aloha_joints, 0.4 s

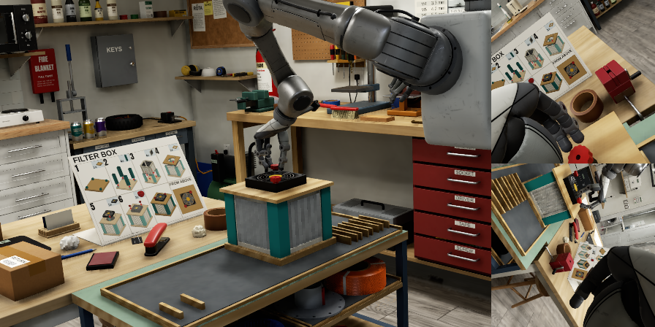R joints 19 68 6 94 104 -77 -87, 624 -521 342, 57 1 -82, 5 100 4, 25, tips 14 22 134, 16 80 135, 7 47 80, -11 43 71. L joints 109 37 -121 99 -119 47 -73, 634 78 232, 0 -1 -100, -100 -6 0, 33, tips 15 -26 134, 26 -76 135, 7 -75 135, -11 -44 70. Torso joints 801. Base. Camera -639 1319 617, 73 -65 -21, -67 -74 -7
[1.900, 0.643, -2.105, 1.736, -2.077, 0.820, -1.267, 0.32, 0.015, -0.026, 0.134, 0.026, -0.076, 0.135, 0.007, -0.075, 0.135, -0.011, -0.044, 0.070, 0.339, 1.193, 0.112, 1.639, 1.811, -1.339, -1.518, 0.24, 0.014, 0.022, 0.134, 0.016, 0.080, 0.135, 0.007, 0.047, 0.080, -0.011, 0.043, 0.071, 0.801, 0.000, 0.000, 0.000]

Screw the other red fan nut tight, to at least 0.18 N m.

[1.858, 0.465, -2.047, 1.482, -1.687, 1.286, -0.826, 0.32, 0.014, -0.025, 0.134, 0.026, -0.075, 0.135, 0.007, -0.074, 0.135, -0.011, -0.044, 0.071, 0.338, 1.192, 0.111, 1.641, 1.810, -1.338, -1.518, 0.24, 0.014, 0.022, 0.135, 0.016, 0.079, 0.135, 0.007, 0.047, 0.080, -0.011, 0.044, 0.070, 0.802, 0.000, 0.000, 0.000]
